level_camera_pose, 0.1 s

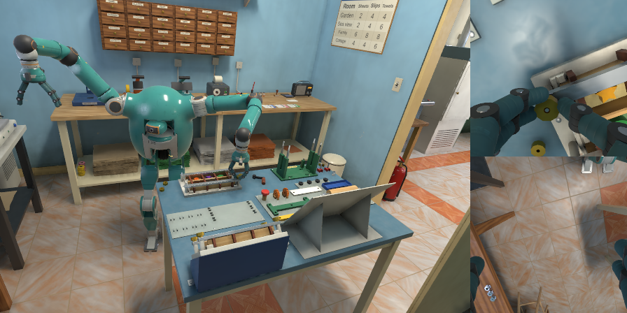R -817 398 1154, 0 100 0, 99 0 17, 126, tips 0 -75 146, 12 74 147, -12 74 147. L 85 730 1223, 0 100 -1, -100 0 7, 13, tips 0 17 145, 12 -8 145, -12 -18 147. Base. Camera 805, 4 45 89, 100 -9 0
R296599539500600500599500517126t500500500i500500500m500500500 L521682556500600499400500507013t500500500i500500500m500500500 B500500500

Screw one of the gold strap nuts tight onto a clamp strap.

L521682556500600500400500506018t500503500i500497500m500497500
